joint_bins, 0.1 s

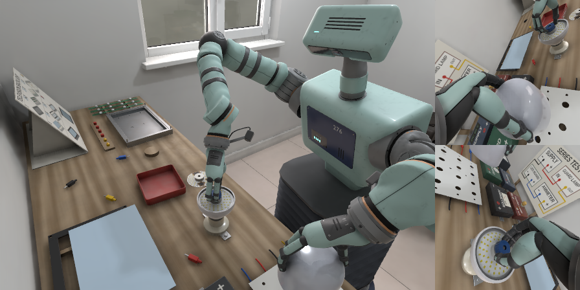R joints 129 51 -105 112 -104 40 -148, 503 18 124, 0 0 -100, 60 80 0, 23, tips 13 21 104, 18 58 105, 3 56 105. L joints 35 83 13 128 121 -103 56, 449 299 193, 0 0 -100, -91 41 0, 81, tips 14 13 102, 18 -89 104, 4 -89 106. Torso joints 144. Base. Camera 696 474 591, -33 -77 -54, -92 39 0

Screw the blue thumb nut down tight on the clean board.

135 121 125 133 103 151 176 19 129 136 125 128 123 126 129 126 127 128 128 128 128 128 128 128 236 128 128 128 128 128 128 128 128 128 128 128 128 128
